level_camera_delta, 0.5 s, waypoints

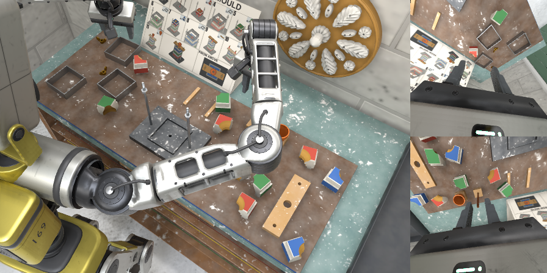R 133 804 669, -1 100 -1, -82 -1 58, 28. L -241 733 823, -4 96 29, -99 -8 9, 58. Base. Camera 1893, 0 84 54, 100 0 0

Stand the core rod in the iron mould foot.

R535541523501500499500 L513624580535477494500 B500500500
